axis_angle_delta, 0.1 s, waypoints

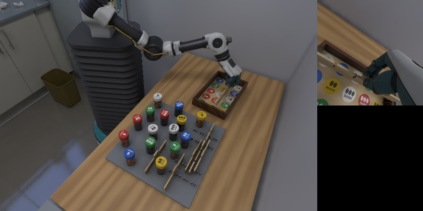R 668 -261 104, 0 -1 -100, 84 -54 1, 0, tips 15 40 125, 24 55 126, 7 56 125, -10 43 56, -22 42 51. Base. Camera 406 -1070 757, -8 69 -72, 99 11 0

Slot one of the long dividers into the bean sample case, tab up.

position: 0.0 -0.1 -0.5; thumb: 0.3 1.3 -0.4; index: -0.2 -0.8 -0.3; middle: -0.1 -0.5 -0.3; ring: 0.0 -0.1 0.1; little: 0.0 0.0 0.0
base: 0.0 -0.1 0.0
